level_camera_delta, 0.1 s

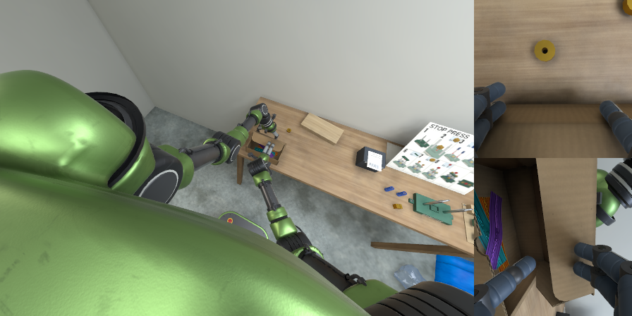R 185 791 444, 46 28 84, 14 -96 24, 41, tips 0 -28 146, 12 31 147, -12 29 146. L 198 860 591, 11 97 21, 84 3 -55, 104, tips 0 61 146, 12 -60 146, -12 -60 147. Base. Camera 919, 0 90 44, 100 0 0

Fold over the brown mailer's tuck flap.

R501503502498500500490t500500500i500493499m500488498 L500501499500501500501t500502499i500500500m500500500 B500500500
